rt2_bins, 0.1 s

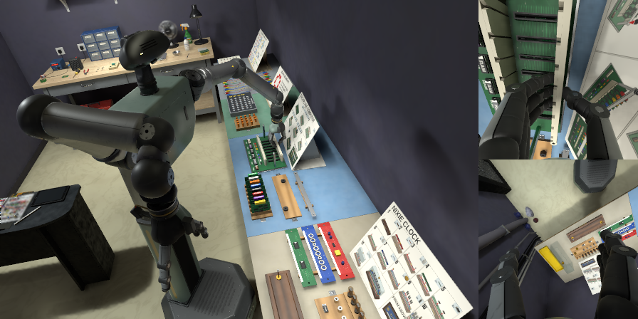R 429 -523 585, 0 0 -100, 0 100 0, 126, tips 0 -75 145, 23 74 147, 0 74 147, -23 74 147. L 296 683 59, -6 -4 -100, 88 46 -7, 8, tips 0 13 144, 23 -13 146, 0 -13 146, -23 -13 146. Base. Camera 789 -895 1188, -35 73 -59, 93 34 -13

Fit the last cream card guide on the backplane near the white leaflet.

0 128 128 128 128 128 128 0 128 128 128 128 128 128 128 128 128 128 128 128 128 128 125 128 128 128 255 128 130 129 128 127 128 128 128 128 128 127 128 128 128 128
